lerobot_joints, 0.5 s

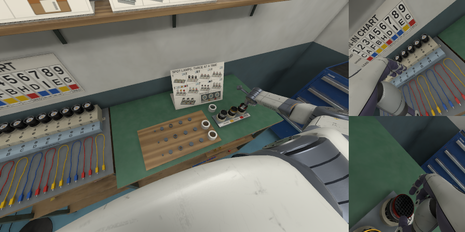R joints 11 72 -36 69 36 -47 88, 439 -714 90, 6 0 -100, 32 -95 2, 31, tips 16 16 108, 16 78 108, 7 45 65, -10 42 58, -22 41 53. L joints -13 64 43 122 71 -90 13, 412 469 401, 0 0 -100, -100 0 0, 96, tips 15 12 123, 21 -106 124, 4 -106 125, -13 -107 122, -28 -104 102. Torso joints 846. Base. Head -22 55. Camera 117 -27 746, 53 -21 -82, -37 -93 0
{"right_j1.pos": 11.3, "right_j2.pos": 72.1, "right_j3.pos": -36.2, "right_j4.pos": 69.0, "right_j5.pos": 36.2, "right_j6.pos": -47.3, "right_j7.pos": 88.3, "right_grip.pos": 32, "right_thumb_x.pos": 15.6, "right_thumb_y.pos": 15.7, "right_thumb_z.pos": 107.7, "right_index_x.pos": 15.8, "right_index_y.pos": 78.0, "right_index_z.pos": 107.9, "right_middle_x.pos": 6.5, "right_middle_y.pos": 44.7, "right_middle_z.pos": 65.2, "right_ring_x.pos": -9.6, "right_ring_y.pos": 41.8, "right_ring_z.pos": 57.8, "right_little_x.pos": -21.7, "right_little_y.pos": 41.0, "right_little_z.pos": 52.7, "left_j1.pos": -13.4, "left_j2.pos": 64.0, "left_j3.pos": 43.3, "left_j4.pos": 121.9, "left_j5.pos": 71.0, "left_j6.pos": -90.3, "left_j7.pos": 12.7, "left_grip.pos": 100, "left_thumb_x.pos": 15.0, "left_thumb_y.pos": 12.0, "left_thumb_z.pos": 123.1, "left_index_x.pos": 21.1, "left_index_y.pos": -105.7, "left_index_z.pos": 124.2, "left_middle_x.pos": 4.0, "left_middle_y.pos": -106.2, "left_middle_z.pos": 125.3, "left_ring_x.pos": -12.6, "left_ring_y.pos": -106.9, "left_ring_z.pos": 121.5, "left_little_x.pos": -28.2, "left_little_y.pos": -104.4, "left_little_z.pos": 102.2, "t1.pos": 845.6, "forward.pos": 0.0, "left.pos": 0.0, "turn_left.pos": 0.0, "pan.pos": -21.9, "tilt.pos": 55.0}

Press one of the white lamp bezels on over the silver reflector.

{"right_j1.pos": 10.2, "right_j2.pos": 76.7, "right_j3.pos": -34.9, "right_j4.pos": 73.8, "right_j5.pos": 39.5, "right_j6.pos": -49.5, "right_j7.pos": 88.4, "right_grip.pos": 32, "right_thumb_x.pos": 15.7, "right_thumb_y.pos": 15.6, "right_thumb_z.pos": 107.0, "right_index_x.pos": 15.9, "right_index_y.pos": 78.4, "right_index_z.pos": 107.9, "right_middle_x.pos": 6.5, "right_middle_y.pos": 43.7, "right_middle_z.pos": 73.6, "right_ring_x.pos": -9.5, "right_ring_y.pos": 39.6, "right_ring_z.pos": 61.9, "right_little_x.pos": -21.8, "right_little_y.pos": 40.0, "right_little_z.pos": 57.7, "left_j1.pos": -13.4, "left_j2.pos": 64.0, "left_j3.pos": 43.2, "left_j4.pos": 121.9, "left_j5.pos": 71.0, "left_j6.pos": -90.2, "left_j7.pos": 12.7, "left_grip.pos": 100, "left_thumb_x.pos": 15.0, "left_thumb_y.pos": 12.0, "left_thumb_z.pos": 123.1, "left_index_x.pos": 21.1, "left_index_y.pos": -105.6, "left_index_z.pos": 124.2, "left_middle_x.pos": 4.0, "left_middle_y.pos": -106.2, "left_middle_z.pos": 125.3, "left_ring_x.pos": -12.6, "left_ring_y.pos": -106.9, "left_ring_z.pos": 121.5, "left_little_x.pos": -28.2, "left_little_y.pos": -104.3, "left_little_z.pos": 102.2, "t1.pos": 845.6, "forward.pos": 0.0, "left.pos": 0.2, "turn_left.pos": 0.0, "pan.pos": -21.9, "tilt.pos": 55.0}
